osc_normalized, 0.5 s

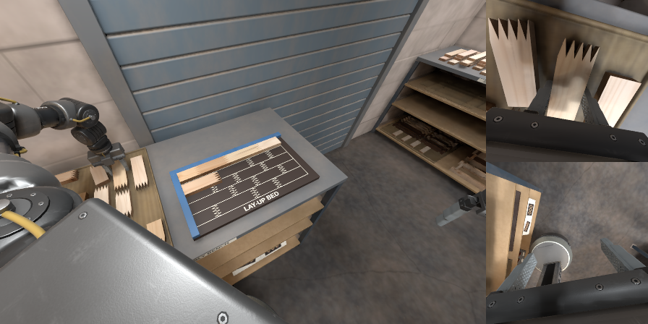R 505 -330 231, 0 0 -100, 0 -100 0, 110. L 313 740 21, 0 1 -100, 84 -54 0, 48. Base. Head 29 49. Camera 119 38 647, 58 32 -75, 48 -88 0

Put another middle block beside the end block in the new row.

[0.000, 0.000, 0.000, 0.000, 0.000, 0.000, -1.00, 0.001, 0.001, 0.179, 0.000, 0.000, 0.000, 0.40, 0.000, 0.000, 0.000, 0.000, 0.000]
